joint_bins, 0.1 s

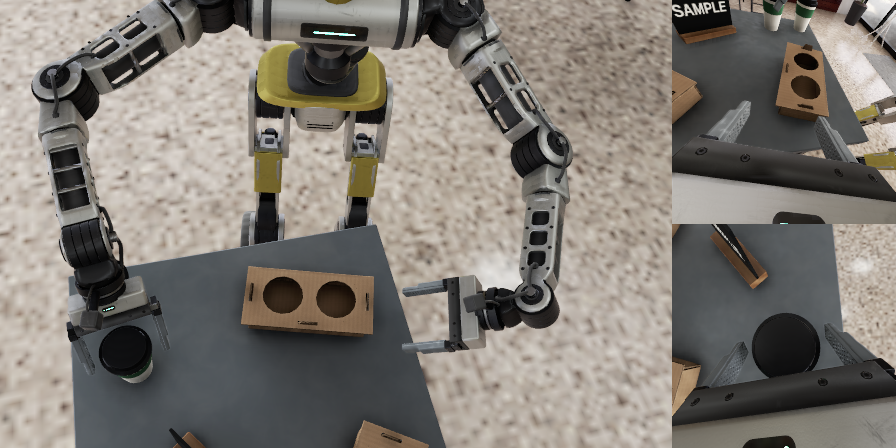R joints 76 51 -77 73 -99 57 -1, 629 -315 89, 50 20 -84, 37 -93 0, 108. L joints 69 35 -66 53 -53 81 -84, 563 148 108, -6 -85 -53, -100 6 2, 90. Torso joints 408. Base. Camera 946 -73 1085, -50 8 -86, 0 100 9

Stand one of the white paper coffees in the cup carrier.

128 128 128 128 128 128 128 250 128 128 128 128 128 128 128 208 128 128 128 128
